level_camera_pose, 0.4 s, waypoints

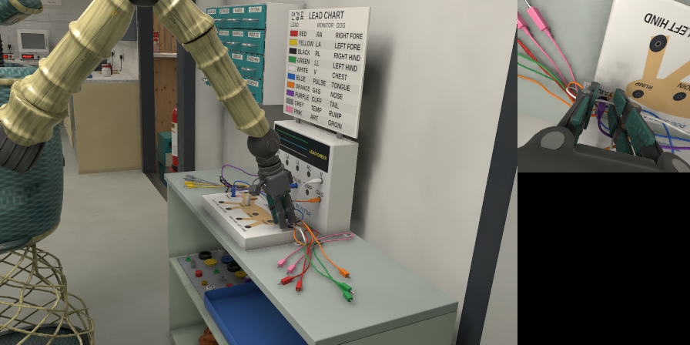R 92 495 1223, 29 95 13, -42 1 91, 27. Base. Camera 1328, 1 29 96, 100 -4 0
R523624556529595513458501591027 B500500500

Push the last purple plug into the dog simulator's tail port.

R523623556529595513457501590027
